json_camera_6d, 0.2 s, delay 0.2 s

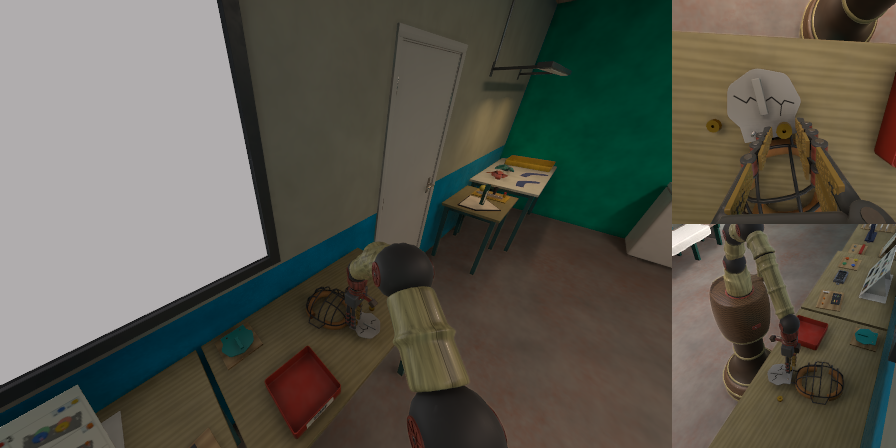R 82 412 971, 0 86 51, -65 39 -65, 37. Base. Camera 1770, 0 -86 -51
{"arm": {"position": [0.082, 0.412, 0.971], "rotation": [0.758, 0.329, -0.563, -0.652, 0.387, -0.652], "gripper": 0.037}, "base": [0.000, 0.000, 0.000]}

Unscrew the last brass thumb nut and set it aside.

{"arm": {"position": [0.082, 0.413, 0.970], "rotation": [-0.053, 0.506, -0.861, -0.999, -0.031, 0.043], "gripper": 0.037}, "base": [0.000, 0.000, 0.000]}
